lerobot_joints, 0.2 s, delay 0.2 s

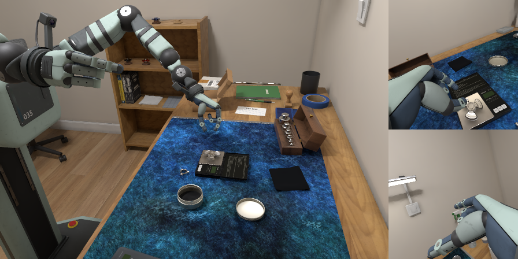R joints 153 52 61 126 69 45 52, 547 -241 428, 88 40 -25, 46 -84 30, 61, tips 13 -11 103, 13 89 104, 5 37 63, -9 34 56. L joints 124 33 31 95 5 2 -10, 623 143 114, 8 -54 -84, -100 -7 -5, 11, tips 13 -23 104, 13 -55 105, 5 -37 62, -9 -34 55. Torso joints 611. Camera 771 -644 562, -22 84 -49, 97 22 -5
{"right_j1.pos": 152.8, "right_j2.pos": 51.8, "right_j3.pos": 61.0, "right_j4.pos": 126.4, "right_j5.pos": 68.5, "right_j6.pos": 44.8, "right_j7.pos": 52.3, "right_grip.pos": 75, "right_thumb_x.pos": 12.7, "right_thumb_y.pos": -10.6, "right_thumb_z.pos": 103.2, "right_index_x.pos": 13.2, "right_index_y.pos": 88.8, "right_index_z.pos": 103.9, "right_middle_x.pos": 5.2, "right_middle_y.pos": 36.8, "right_middle_z.pos": 62.7, "right_ring_x.pos": -8.6, "right_ring_y.pos": 33.7, "right_ring_z.pos": 55.6, "left_j1.pos": 124.2, "left_j2.pos": 33.5, "left_j3.pos": 31.3, "left_j4.pos": 94.7, "left_j5.pos": 5.4, "left_j6.pos": 1.7, "left_j7.pos": -10.3, "left_grip.pos": 13, "left_thumb_x.pos": 12.8, "left_thumb_y.pos": -22.5, "left_thumb_z.pos": 103.8, "left_index_x.pos": 13.0, "left_index_y.pos": -55.2, "left_index_z.pos": 104.6, "left_middle_x.pos": 5.3, "left_middle_y.pos": -36.6, "left_middle_z.pos": 61.7, "left_ring_x.pos": -8.8, "left_ring_y.pos": -34.3, "left_ring_z.pos": 55.4, "t1.pos": 610.8}

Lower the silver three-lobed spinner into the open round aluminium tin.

{"right_j1.pos": 152.9, "right_j2.pos": 51.9, "right_j3.pos": 61.0, "right_j4.pos": 126.5, "right_j5.pos": 68.6, "right_j6.pos": 44.8, "right_j7.pos": 52.3, "right_grip.pos": 76, "right_thumb_x.pos": 12.5, "right_thumb_y.pos": -10.3, "right_thumb_z.pos": 103.3, "right_index_x.pos": 13.8, "right_index_y.pos": 89.0, "right_index_z.pos": 104.3, "right_middle_x.pos": 5.2, "right_middle_y.pos": 36.8, "right_middle_z.pos": 62.6, "right_ring_x.pos": -8.6, "right_ring_y.pos": 33.7, "right_ring_z.pos": 55.5, "left_j1.pos": 117.5, "left_j2.pos": 27.3, "left_j3.pos": 31.3, "left_j4.pos": 87.0, "left_j5.pos": 5.3, "left_j6.pos": -1.4, "left_j7.pos": -10.7, "left_grip.pos": 18, "left_thumb_x.pos": 12.8, "left_thumb_y.pos": -20.4, "left_thumb_z.pos": 104.6, "left_index_x.pos": 13.1, "left_index_y.pos": -58.8, "left_index_z.pos": 105.3, "left_middle_x.pos": 5.3, "left_middle_y.pos": -36.6, "left_middle_z.pos": 62.8, "left_ring_x.pos": -8.7, "left_ring_y.pos": -34.3, "left_ring_z.pos": 55.6, "t1.pos": 610.8}
